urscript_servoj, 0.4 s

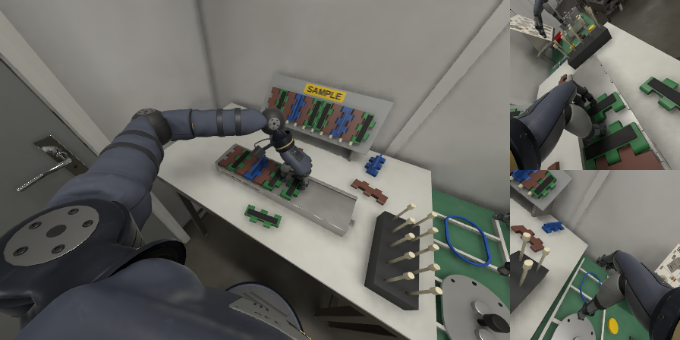R joints 63 95 -67 130 -130 46 -127, 477 -377 142, 26 0 -97, 97 0 26, 96, tips 15 -12 123, 21 106 124, 4 106 125, -13 107 122, -28 104 102. L joints 76 44 -83 102 104 -60 -43, 475 86 55, 0 0 -100, 7 100 0, 29, tips 15 -16 125, 15 -76 125, 7 -44 66, -10 -41 59, -22 -40 53. Torso joints 676. Base. Head 29 50. Camera 118 37 524, 57 31 -76, 48 -88 0
servoj([1.0929, 1.6637, -1.1682, 2.2728, -2.2672, 0.8036, -2.2163]) # right
rq_move(0) # right
set_thumb([0.015, -0.012, 0.123]) # right
set_index([0.021, 0.106, 0.124]) # right
set_middle([0.004, 0.106, 0.125]) # right
set_ring([-0.013, 0.107, 0.122]) # right
set_little([-0.028, 0.104, 0.102]) # right
servoj([1.3245, 0.7694, -1.4502, 1.7791, 1.8170, -1.0524, -0.7573]) # left
rq_move(178) # left
set_thumb([0.015, -0.016, 0.125]) # left
set_index([0.015, -0.076, 0.125]) # left
set_middle([0.007, -0.044, 0.066]) # left
set_ring([-0.010, -0.041, 0.059]) # left
set_little([-0.022, -0.040, 0.053]) # left
set_torso([0.676])
set_base([0.000, 0.000, 0.0000])
set_head([0.4978, 0.8684])

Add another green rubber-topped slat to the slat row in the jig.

servoj([1.0946, 1.6650, -1.1659, 2.2705, -2.2594, 0.8031, -2.2222]) # right
servoj([1.3968, 0.7326, -1.5065, 1.7913, 1.7651, -1.0952, -0.6683]) # left
rq_move(175) # left
set_thumb([0.015, -0.015, 0.125]) # left
set_index([0.015, -0.077, 0.125]) # left
set_middle([0.007, -0.044, 0.073]) # left
set_ring([-0.010, -0.041, 0.064]) # left
set_little([-0.021, -0.039, 0.059]) # left
set_torso([0.675])
set_base([0.000, 0.000, 0.0003])
